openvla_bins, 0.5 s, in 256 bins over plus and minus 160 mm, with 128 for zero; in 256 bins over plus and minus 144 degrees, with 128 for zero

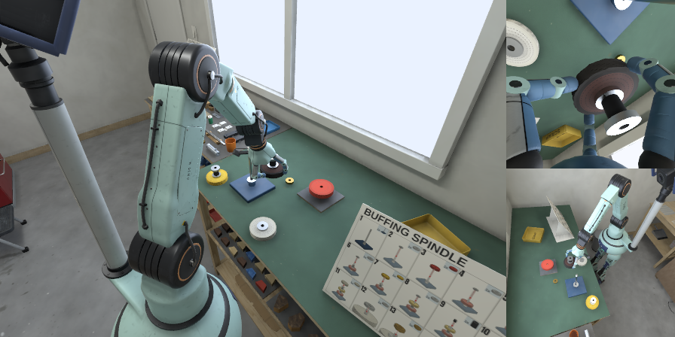R 56 10 1034, 26 59 76, 60 -72 35, 83, tips 0 -26 133, 54 28 147, -54 28 147. Base. Camera 824, -6 -79 -61

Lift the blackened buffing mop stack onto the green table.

137 162 142 129 141 138 122 128 128 128 128 128 128 128 128 128 128 128 128
